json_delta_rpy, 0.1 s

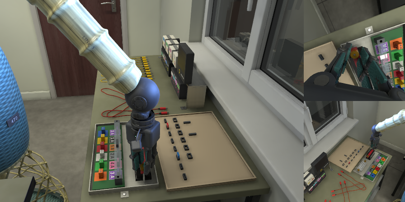R 687 -89 90, 0 0 -100, -95 30 -1, 25. Base. Camera 804 -604 620, -15 84 -51, 98 18 0

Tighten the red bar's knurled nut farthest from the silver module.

{"arm": {"rotation": {"roll": -0.1, "pitch": 0.2, "yaw": 11.8}}}
